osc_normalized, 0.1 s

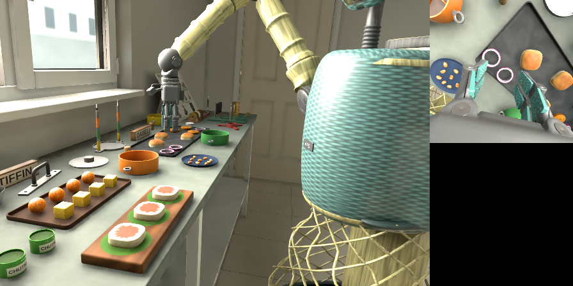R 609 -298 105, 0 0 -100, 11 -99 0, 64. Camera 640 855 331, -17 -95 -24, -99 16 5

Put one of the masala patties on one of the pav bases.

[-0.018, -0.180, -0.027, 0.002, -0.001, -0.104, -0.14]
